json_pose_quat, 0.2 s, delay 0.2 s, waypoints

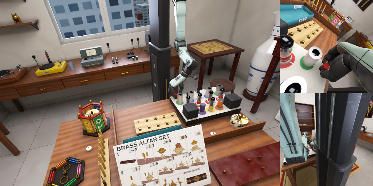R -174 -402 94, 1 1 -100, -99 17 -1, 24, tips 20 34 148, 31 76 150, 8 78 150, -13 50 68. Base. Camera -710 -1263 818, 22 80 -56, 94 -33 -10
{"arm": {"position": [-0.174, -0.402, 0.094], "rotation": [0.005, -0.644, 0.765, 0.000], "gripper": 0.024, "thumb": [0.020, 0.034, 0.148], "index": [0.031, 0.076, 0.150], "middle": [0.008, 0.078, 0.150], "ring": [-0.013, 0.050, 0.068]}, "base": [0.000, 0.000, 0.000]}

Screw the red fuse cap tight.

{"arm": {"position": [-0.175, -0.403, 0.095], "rotation": [-0.002, -0.831, 0.556, -0.001], "gripper": 0.023, "thumb": [0.019, 0.035, 0.148], "index": [0.031, 0.078, 0.150], "ring": [-0.013, 0.050, 0.075]}, "base": [0.000, 0.000, -0.001]}
